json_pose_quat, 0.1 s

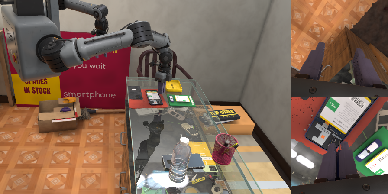R 586 -270 1030, 0 0 -100, 92 38 0, 9. L 472 251 1061, 0 0 -100, 100 0 0, 50. Base. Camera -260 -1246 1723, 52 69 -50, 82 -56 9
{"right": {"position": [0.586, -0.270, 1.030], "rotation": [0.000, 0.557, 0.831, 0.001], "gripper": 0.009}, "left": {"position": [0.472, 0.251, 1.061], "rotation": [0.001, -0.706, -0.708, -0.001], "gripper": 0.050}, "base": [0.000, 0.000, 0.000]}

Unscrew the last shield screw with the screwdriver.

{"right": {"position": [0.575, -0.261, 1.030], "gripper": 0.000}}
